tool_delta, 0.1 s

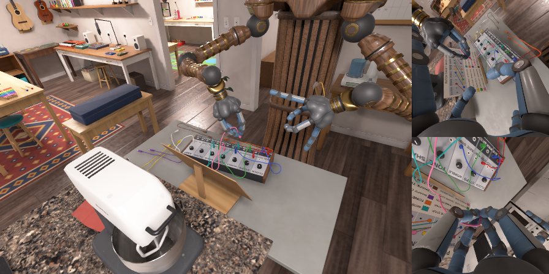R 98 575 803, 37 91 -18, 66 -39 -64, 5, tips 0 -12 177, 12 0 179, -1 12 178, -12 0 178. L 294 510 753, -73 57 38, 46 0 89, 44, tips 0 32 163, 146 0 157, 0 -32 163, -145 0 158. Base. Camera 879, -5 59 80, 100 9 0

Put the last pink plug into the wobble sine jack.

R522464526511498473495t499527479i455500461m501460467r539500468 L500500500500500500499t500500500i500500500m500500500r500500500 B500500500
